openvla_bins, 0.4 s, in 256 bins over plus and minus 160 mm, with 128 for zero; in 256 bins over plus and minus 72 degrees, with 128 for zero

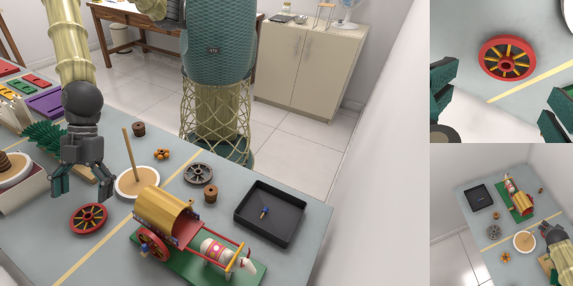R -322 128 619, -8 99 14, 99 9 -8, 103. Camera 581, 2 -77 -64

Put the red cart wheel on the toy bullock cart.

127 160 135 129 128 128 232
